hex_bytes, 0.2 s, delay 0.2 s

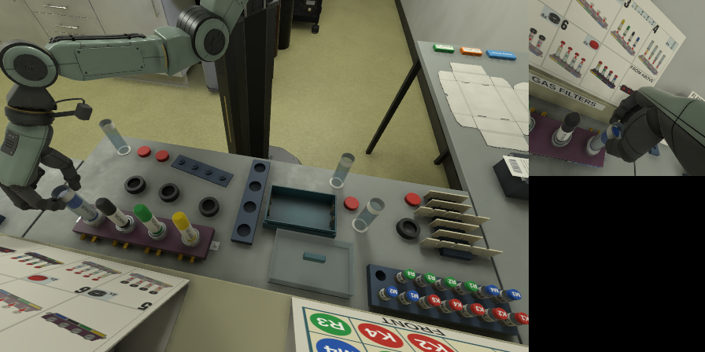R -432 463 272, 0 100 -1, -43 0 -90, 27, tips 19 31 149, 31 77 150, 7 78 150, -14 52 68. Base. Camera 622, 1 82 57, 100 -2 0

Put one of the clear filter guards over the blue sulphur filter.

7FF803814800800800BE87FA7CB807805827807800821806800800800800800800
